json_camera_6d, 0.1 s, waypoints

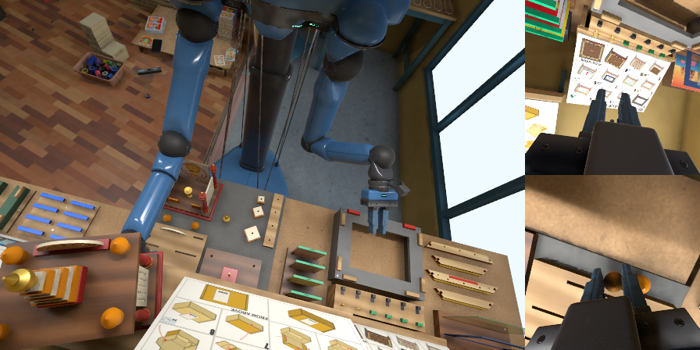R -369 343 881, -4 70 72, -95 20 -24, 28. L 354 168 815, -3 100 6, 99 3 13, 21. Base. Camera 1822, 13 -45 -89
{"right": {"position": [-0.369, 0.343, 0.881], "rotation": [0.313, 0.688, -0.655, -0.949, 0.200, -0.244], "gripper": 0.028}, "left": {"position": [0.354, 0.168, 0.815], "rotation": [-0.128, -0.060, 0.990, 0.991, 0.027, 0.129], "gripper": 0.021}, "base": [0.000, 0.000, 0.000]}

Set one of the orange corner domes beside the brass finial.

{"right": {"position": [-0.347, 0.311, 0.855], "rotation": [0.319, 0.690, -0.649, -0.947, 0.211, -0.241], "gripper": 0.000}, "left": {"position": [0.354, 0.167, 0.815], "rotation": [-0.128, -0.059, 0.990, 0.991, 0.027, 0.130], "gripper": 0.021}, "base": [0.000, 0.000, 0.000]}
